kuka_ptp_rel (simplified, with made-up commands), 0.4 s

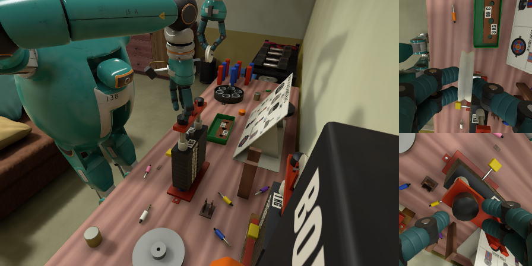R joints 112 59 -84 96 114 -85 -73, 462 -123 333, -1 9 -100, -68 73 8, 33, tips 0 -25 145, 12 25 147, -12 25 147. L joints 130 73 -97 101 -56 93 52, 413 213 414, -4 0 -100, 100 -1 -4, 9, tips 0 13 145, 12 -13 146, -12 -13 146. Torso joints 479. Base. Camera 675 -569 623, -28 75 -60, 93 37 4

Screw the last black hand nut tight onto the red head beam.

R: PTP_REL {A1 -4.39, A2 -1.76, A3 4.74, A4 -0.33, A5 -3.62, A6 -3.14, A7 -48.15}
L: PTP_REL {A1 -0.28, A2 -0.13, A3 -0.11, A4 -0.09, A5 -0.03, A6 -0.14, A7 -0.11}
L: GRIP(0.0)
SET_torso({t1 0.8})
